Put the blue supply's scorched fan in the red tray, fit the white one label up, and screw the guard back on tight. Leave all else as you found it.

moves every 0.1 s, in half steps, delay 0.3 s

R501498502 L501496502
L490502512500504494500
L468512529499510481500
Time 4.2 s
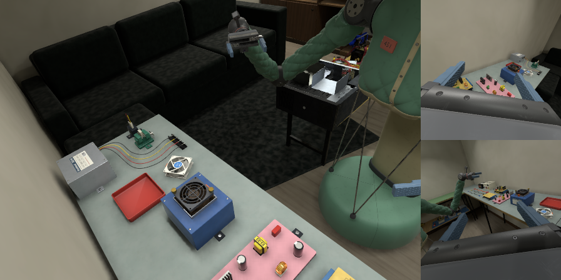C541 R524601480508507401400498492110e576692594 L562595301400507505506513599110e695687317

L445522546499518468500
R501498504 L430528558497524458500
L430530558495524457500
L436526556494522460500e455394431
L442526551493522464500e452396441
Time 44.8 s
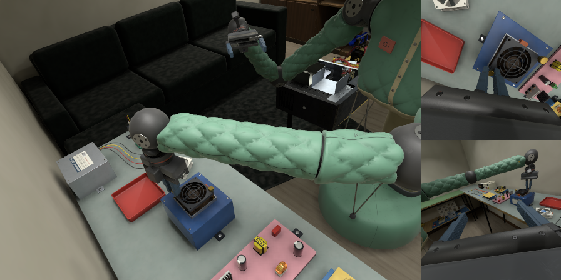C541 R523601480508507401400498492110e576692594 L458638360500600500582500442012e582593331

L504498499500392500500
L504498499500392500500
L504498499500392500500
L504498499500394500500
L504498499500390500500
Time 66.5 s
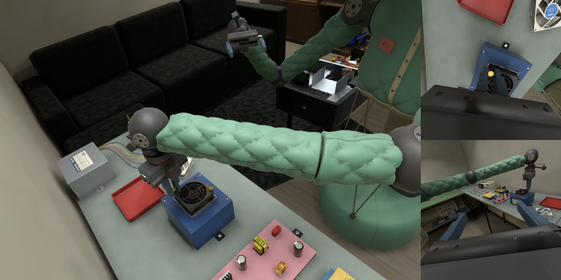C541 R523601480508507401400498492110e576692594 L458638360500600500560500580012e582594331

L506496498500394500500
L506496498500394500500
L506496498500394500500
L506496498500394500500
L506496498500394500500
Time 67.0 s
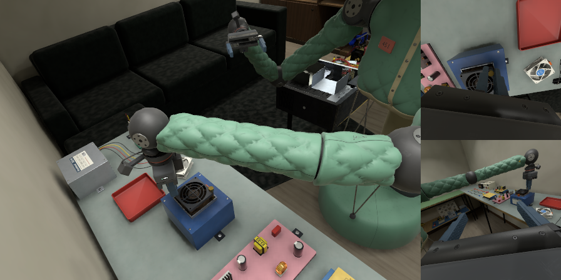C541 R523601480508507401400498492110e576692594 L458638360500600500467500595012e582595331

L506496498500394500500
L506496498500392500500
L506496498500392500500
L506496498500396500500
L504496499500394500500
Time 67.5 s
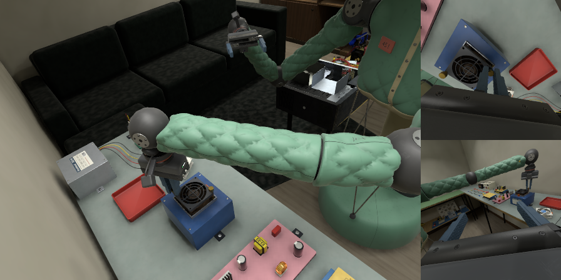C541 R523601480508507401400498492110e576692594 L458638360500600500404500527012e582596331

L504496499500396500500
L504496499500400500510
L504496499500434500500
hold
hold
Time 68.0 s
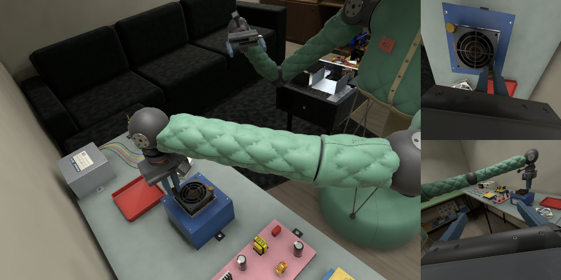C541 R523601480508507401400498492110e576692594 L458638360500600500423500436012e582597332

hold
hold
L504498500500542500500
L504496499500586500500
L504496499500606500500
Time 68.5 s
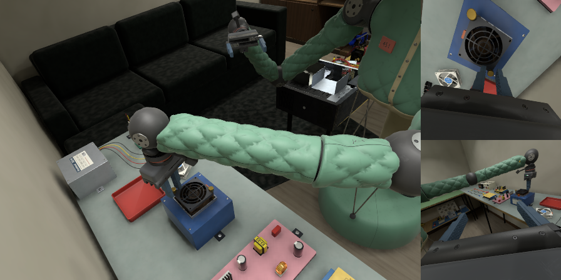C541 R523601480508507401400498492110e576692594 L458638360500600500445500417022e582597332

L504496499500608500500
L502498499500604500500
L502496499500604500500
L504496500500604500500
L504496499500606500500
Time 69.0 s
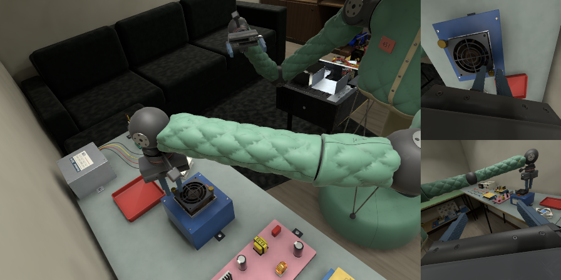C541 R523601480508507401400498492110e576692594 L458638360500600500402500481022e582596332

L504498499500608500500
L502498499500606500500
L502496499502606499500
L502496499502606499500
L504496499500606500500
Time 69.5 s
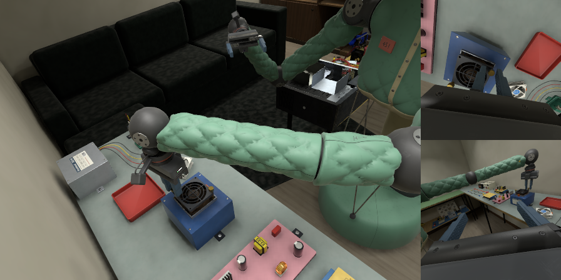C541 R523601480508507401400498492110e576692594 L458638360500600499429501570022e582595332

L504496499501604502500
L504496499501606502500
L504498499500608500500
L503498501500606500500
L503498501500606500500
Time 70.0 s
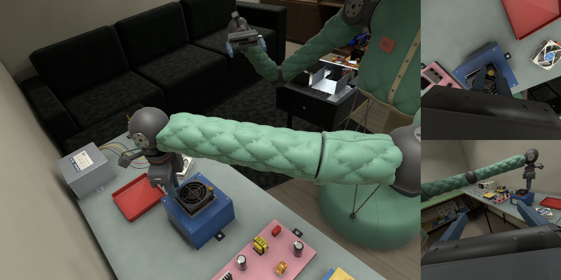C541 R523601480508507401400498492110e576692594 L458638360500600500517500599022e582594331

L502498499500606500500
L504496499500608500500
L504496499500604500500
L504496499500604500500
L502498499500606500500
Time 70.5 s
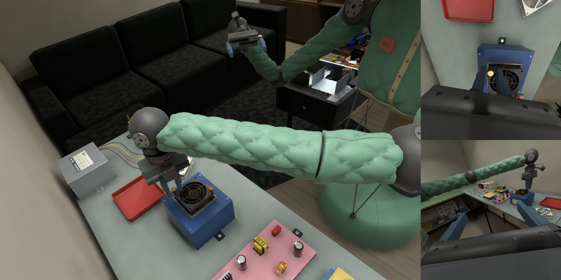C541 R523601480508507401400498492110e576692594 L458638360500600500592500540022e582593331

L502498499500604500500
L504496499500604500500
L504496499500606500500
L504496499500608500500
L503498501500600500500
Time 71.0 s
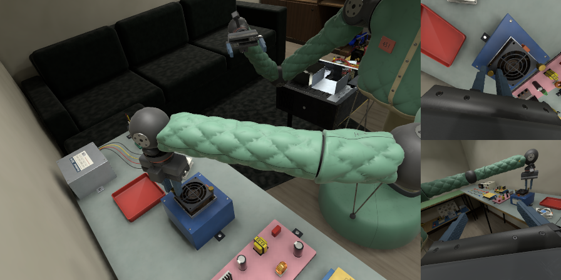C541 R523601480508507401400498492110e576692594 L458638360500600500585500448022e582593331

L502498499500562500500
hold
L504496499
L504496500500500500478
hold
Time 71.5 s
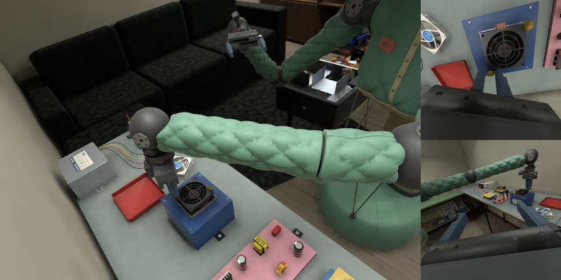C541 R523601480508507401400498492110e576692594 L458638360500600500525500403022e582592331

hold
hold
L502496499500492500500
L502496499500456500500
L502496499500418500500
L502496499500398500500
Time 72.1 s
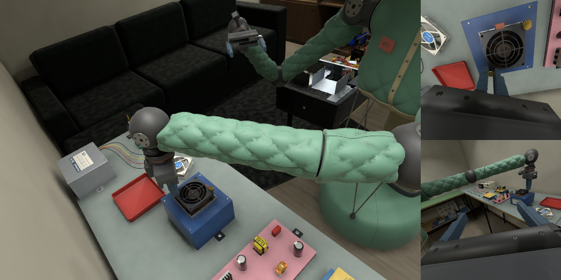C541 R523601480508507401400498492110e576692594 L458638360500600500525500403012e582592331

L503496497500392500500
L503496497500396500500
L503496497500394500500
L503496497500392500500
L503496497500394500500
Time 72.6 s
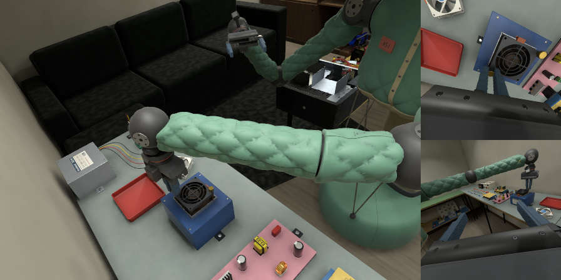C541 R523601480508507401400498492110e576692594 L458638360500600500581500441012e582593331

L504496499500396500500
L506496498500394500500
L506496498500394500500
L506496498500394500500
L506496498500396500500
